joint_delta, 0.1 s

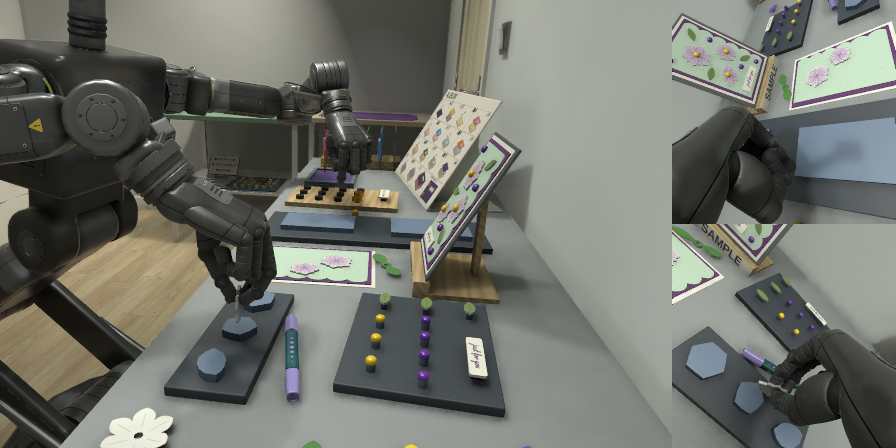R joints 85 75 -70 109 78 -58 15, 525 -342 74, 5 1 -100, 94 33 5, 0, tips 15 39 124, 23 54 125, 6 55 125, -10 41 62, -21 40 56. L joints 86 48 -65 109 80 -70 10, 514 126 93, 0 0 -100, -66 75 0, 0, tips 21 -44 80, 17 -48 124, 7 -44 74, -10 -40 66, -22 -39 60. Torso joints 179. Base. Camera 763 -785 325, -26 91 -32, 96 28 3

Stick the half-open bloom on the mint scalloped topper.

R519493463570425535600499t500503499i500499500m500499500r500500501l500500500 L502500501500501499500500t500500500i500501500m500500500r500501501l500500500 T499 B500500500
